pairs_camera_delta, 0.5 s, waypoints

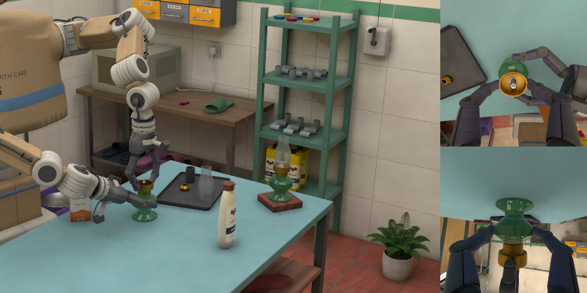R -206 143 1815, 61 25 75, -70 -26 66, 61, tips 0 -39 146, 0 39 146. L -201 96 1802, -3 94 34, -60 26 -76, 40, tips 0 28 145, 0 -29 146. Base. Camera 1542, 3 -94 -34

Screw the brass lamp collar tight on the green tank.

R: position x=+0 y=+0 z=+0 rotation rx=+0.2 ry=-0.5 rz=+0.5 grip=-15 thumb thumb_x=+0 thumb_y=+36 thumb_z=-11 index index_x=+0 index_y=-50 index_z=-20 | L: position x=+1 y=+0 z=+0 rotation rx=+0.0 ry=+0.5 rz=+0.2 grip=+10 thumb thumb_x=+0 thumb_y=+6 thumb_z=+0 index index_x=+0 index_y=-6 index_z=+0 | base forward=+0 left=+0 turn_left=+0.0
